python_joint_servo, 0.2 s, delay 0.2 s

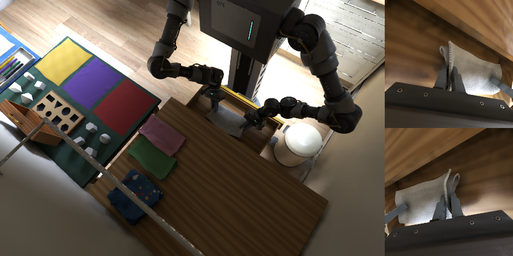R joints 59 -2 -138 112 -18 -78 -6, 282 21 745, 47 34 -81, 0 -92 -39, 12. L joints 17 55 -96 123 25 -44 -100, 284 214 745, 47 -34 -81, 0 -92 39, 12. Torso joints 798. Base. Camera 775 355 1949, -25 -28 -93, -61 79 -8
right.servo_j([1.031, -0.027, -2.405, 1.953, -0.321, -1.353, -0.106])
right.gripper.move(0.012)
left.servo_j([0.300, 0.965, -1.673, 2.143, 0.438, -0.776, -1.739])
left.gripper.move(0.012)
torso.move(0.798)
base.move(0.000, 0.000, 0.000)

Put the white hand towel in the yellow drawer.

right.servo_j([1.069, -0.057, -2.459, 1.898, -0.273, -1.283, -0.086])
right.gripper.move(0.007)
left.servo_j([0.342, 0.950, -1.664, 2.085, 0.358, -0.752, -1.658])
left.gripper.move(0.008)
